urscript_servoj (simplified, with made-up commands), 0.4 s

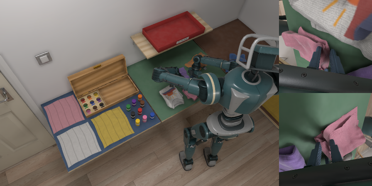R joints 55 -16 -78 26 82 -83 -69, 403 100 27, -46 19 -87, -86 -34 39, 22. L joints 68 47 -114 89 113 -45 -41, 365 181 25, -24 -45 -86, 85 33 -41, 22. Torso joints 463. Base. Camera -598 735 1570, 53 -10 -84, -17 -99 2
right: servoj([0.9596, -0.2855, -1.3537, 0.4475, 1.4385, -1.4512, -1.2088])
right: rq_move(204)
left: servoj([1.1897, 0.8175, -1.9839, 1.5499, 1.9655, -0.7941, -0.7137])
left: rq_move(203)
set_torso([0.463])
set_base([0.000, 0.000, 0.0000])

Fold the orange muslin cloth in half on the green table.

right: servoj([0.9665, -0.0923, -1.4092, 0.8630, 1.3884, -1.3220, -1.0323])
left: servoj([1.3124, 0.8662, -2.0844, 1.7148, 1.6866, -0.6599, -0.4845])
set_base([0.000, 0.000, 0.0001])
